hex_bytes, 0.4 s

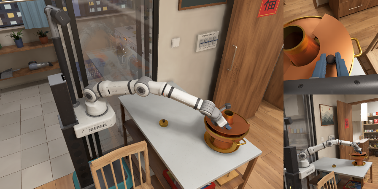R 492 841 884, 69 71 12, 17 -1 -98, 19. Base. Camera 1059, -1 56 83, 100 2 0

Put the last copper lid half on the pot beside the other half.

73E80E8B0800800800FFF800800800
